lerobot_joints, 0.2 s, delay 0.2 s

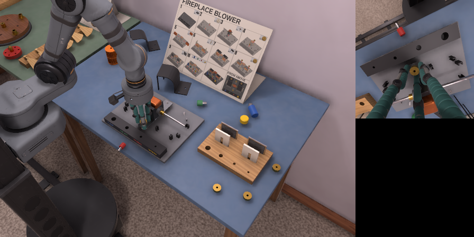R joints 6 54 21 134 -8 29 -87, 345 -247 46, 0 0 -100, -33 94 1, 30. Torso joints 684. Base. Camera -144 -841 940, 49 43 -76, 62 -78 -3
{"j1.pos": 6.3, "j2.pos": 54.2, "j3.pos": 20.8, "j4.pos": 134.1, "j5.pos": -7.8, "j6.pos": 29.5, "j7.pos": -87.1, "grip.pos": 24, "t1.pos": 683.7, "forward.pos": 0.0, "left.pos": 0.0, "turn_left.pos": 0.0}

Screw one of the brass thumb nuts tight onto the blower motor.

{"j1.pos": 9.9, "j2.pos": 49.5, "j3.pos": 19.9, "j4.pos": 135.9, "j5.pos": -7.2, "j6.pos": 28.4, "j7.pos": -131.9, "grip.pos": 16, "t1.pos": 683.5, "forward.pos": 0.0, "left.pos": 0.0, "turn_left.pos": 0.0}
